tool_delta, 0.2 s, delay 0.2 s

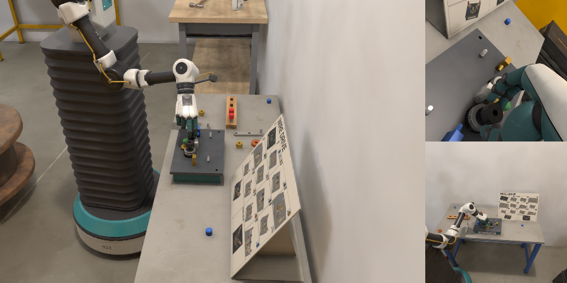R -79 788 1207, -3 100 0, 12 0 -99, 31, tips 15 23 124, 25 70 125, 5 69 125, -10 42 59, -22 41 54. Base. Camera 1696, 0 57 82, 100 0 0

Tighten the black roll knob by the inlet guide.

R500501499497501396499t500501500i500500500m501501500r500499506l500499504 B500500500
